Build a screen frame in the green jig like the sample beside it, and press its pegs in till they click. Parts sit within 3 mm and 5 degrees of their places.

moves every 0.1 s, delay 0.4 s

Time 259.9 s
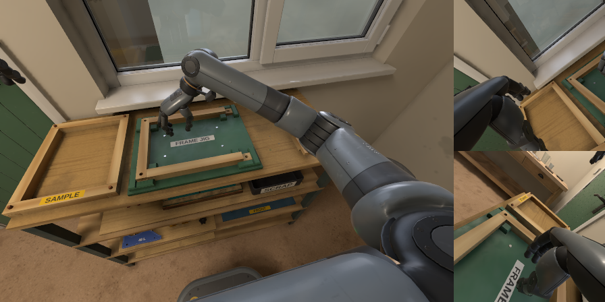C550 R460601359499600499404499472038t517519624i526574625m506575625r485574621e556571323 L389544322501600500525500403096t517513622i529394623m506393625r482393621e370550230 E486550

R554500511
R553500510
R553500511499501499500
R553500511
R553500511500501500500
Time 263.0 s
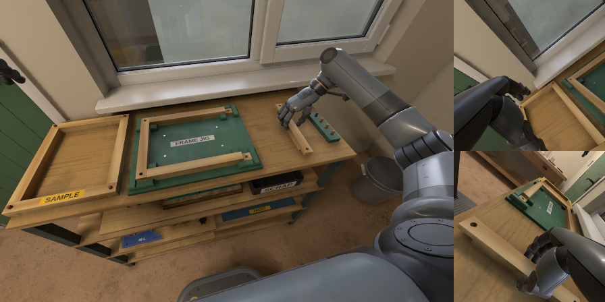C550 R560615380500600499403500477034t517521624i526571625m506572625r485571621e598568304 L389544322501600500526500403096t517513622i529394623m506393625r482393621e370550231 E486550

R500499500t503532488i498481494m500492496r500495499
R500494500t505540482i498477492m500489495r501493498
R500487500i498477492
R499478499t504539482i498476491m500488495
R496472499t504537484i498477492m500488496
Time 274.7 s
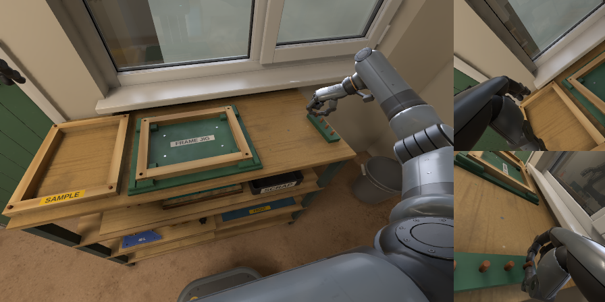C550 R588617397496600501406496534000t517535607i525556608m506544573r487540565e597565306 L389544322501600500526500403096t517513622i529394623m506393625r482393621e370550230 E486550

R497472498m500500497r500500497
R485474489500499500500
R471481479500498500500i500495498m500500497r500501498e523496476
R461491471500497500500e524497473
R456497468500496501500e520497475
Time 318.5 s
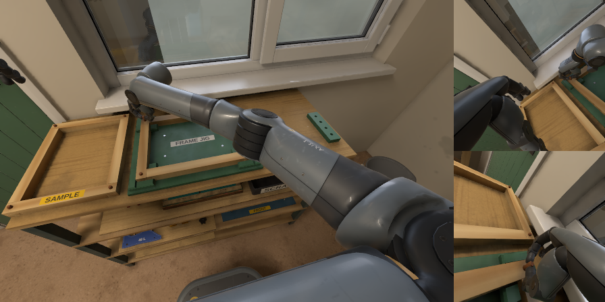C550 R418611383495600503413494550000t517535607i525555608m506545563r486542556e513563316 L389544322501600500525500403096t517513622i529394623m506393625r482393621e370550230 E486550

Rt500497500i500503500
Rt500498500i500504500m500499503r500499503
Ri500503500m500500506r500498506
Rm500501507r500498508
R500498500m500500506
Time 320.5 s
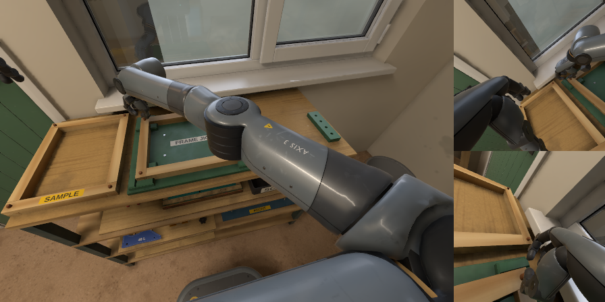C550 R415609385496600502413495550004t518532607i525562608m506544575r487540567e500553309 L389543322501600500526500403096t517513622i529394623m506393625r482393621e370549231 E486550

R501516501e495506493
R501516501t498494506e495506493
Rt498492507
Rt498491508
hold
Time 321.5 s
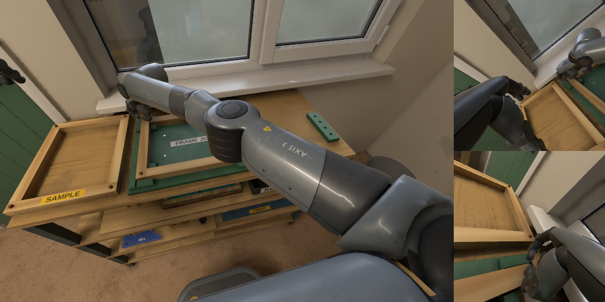C550 R415612385496600503414495550002t518534604i525562608m506544575r487540567e500554310 L389544323500600500526500403096t517513622i529394623m506393625r482393621e369550232 E486550

R506460497t501490497
R511464492t502502496
R517469489t501507497
R526475485t501506498
R534479480
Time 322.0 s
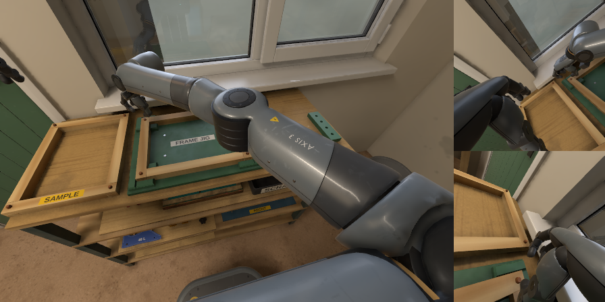C550 R415603384496600502414496550029t515512612i526571609m506544575r487540567e505549312 L389544322501600500525500403096t517513622i529394623m506393625r482393621e370549230 E486550

R539482476
R540484475
R538486476
R534488479
R528490483e531490497
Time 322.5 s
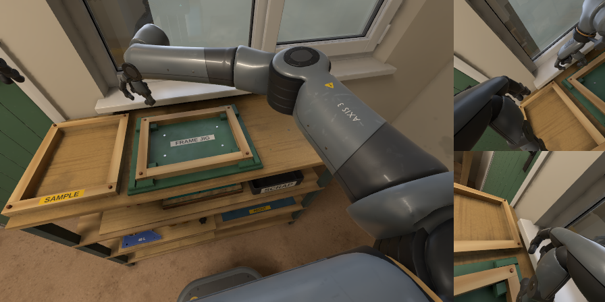C550 R426588378496600502414495550028t517516608i527577609m506544575r487540567e530538324 L389544322501600500525500403096t517513622i529394623m506393625r482393621e370550230 E486550

R520492487e523491496
R513495491
R508498495
hold
hold
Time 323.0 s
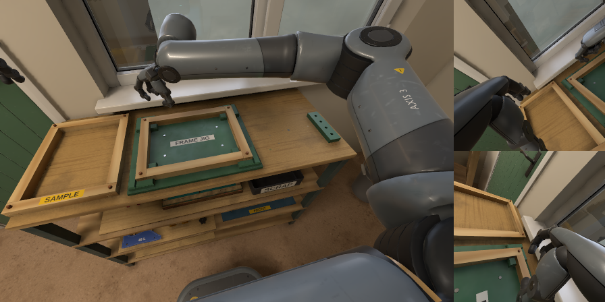C550 R445581367496600502414495550027t517516608i527577609m506544575r487540567e555532326 L389544322501600500525500403096t517513622i529394623m506393625r482393621e370550231 E486550

hold
hold
hold
hold
hold
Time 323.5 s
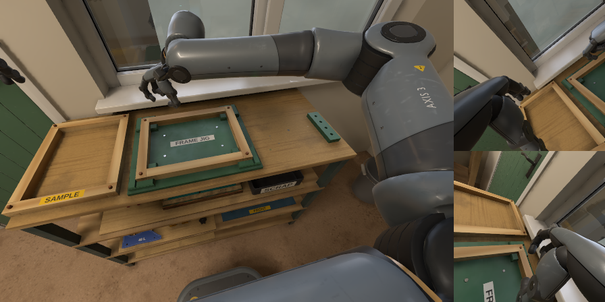C550 R449579364496600502414495550027t517516608i527577609m506544575r487540567e560531325 L389544322501600500525500403096t517513622i529394623m506393625r482393621e370550230 E486550

hold
hold
hold
hold
hold
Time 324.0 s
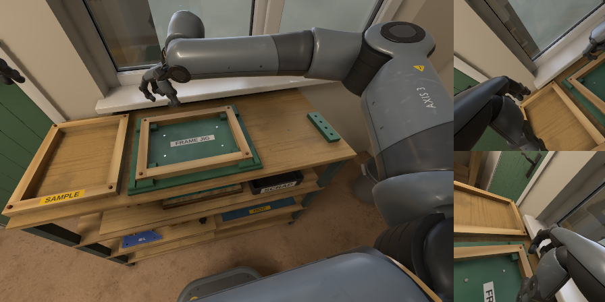C550 R449579364496600502413496550027t517516608i527577609m506544575r487540567e559531325 L389544322501600500525500403096t517513622i529394623m506393625r482393621e370550230 E486550

hold
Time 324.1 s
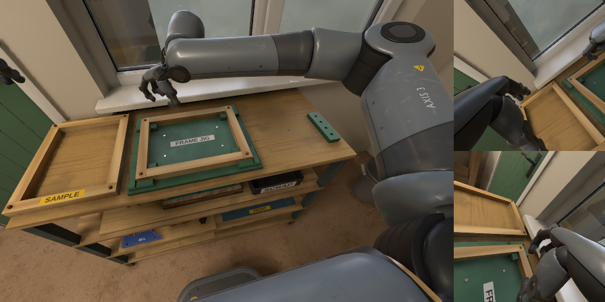C550 R449579364496600502413496550027t517516608i527577609m506544575r487540567e559531325 L389544322501600500525500403096t517513622i529394623m506393625r482393621e370550231 E486550

hold
hold
hold
R500499500
done
